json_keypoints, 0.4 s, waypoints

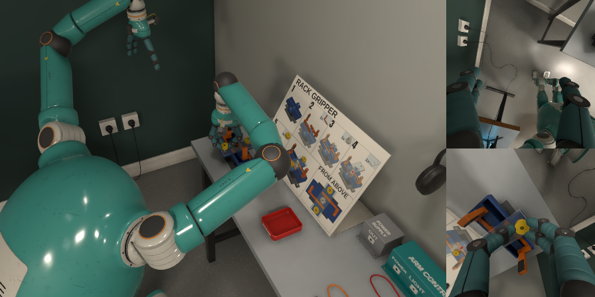R 524 -14 91, 0 1 -100, -60 80 1, 14, tips 0 -16 145, 12 17 146, -12 13 146. L 491 360 270, 0 0 -100, 0 -100 0, 126, tips 0 75 145, 12 -74 147, -12 -74 147. Base. Camera -137 -699 946, 51 53 -68, 72 -69 0
{"right": {"points": [524.2, -14.9, 211.2, 533.8, -27.5, 91.1, 513.7, -0.6, 91.4], "thumb": [0.0, -16.0, 145.0], "index": [11.5, 16.6, 146.2], "middle": [-11.5, 12.7, 145.7]}, "left": {"points": [491.0, 360.0, 390.3, 491.3, 286.8, 270.5, 491.3, 432.9, 270.2], "thumb": [0.0, 75.1, 145.4], "index": [11.5, -74.1, 146.5], "middle": [-11.5, -74.1, 146.5]}, "base": [0.0, 0.0, 0.000]}

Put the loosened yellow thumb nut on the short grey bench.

{"right": {"points": [523.9, -14.0, 211.7, 532.9, -13.2, 91.6, 512.8, -13.8, 91.8], "thumb": [0.0, -1.6, 138.6], "index": [11.5, 3.6, 141.2], "middle": [-11.5, 2.1, 141.3]}, "left": {"points": [490.7, 359.9, 390.4, 491.0, 286.7, 270.5, 491.0, 432.8, 270.3]}, "base": [-0.3, -0.2, 0.000]}
